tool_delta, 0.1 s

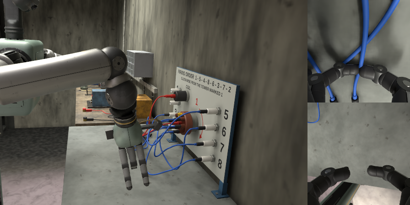R -45 344 709, 11 92 39, 26 35 -90, 25, tips 0 -22 128, 23 103 129, 0 20 131, -23 101 130. L -98 602 1495, 8 99 14, -99 9 -12, 0, tips 0 9 127, 23 -95 136, 0 -6 129, -23 -87 141. Base. Camera 602, 1 23 97, 100 -6 0

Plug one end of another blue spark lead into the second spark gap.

R500500500500500500501t500500500i500501500m500501500r500501499 L501507503498500501500t500484489i500506504m500526478r500501500 B500500500
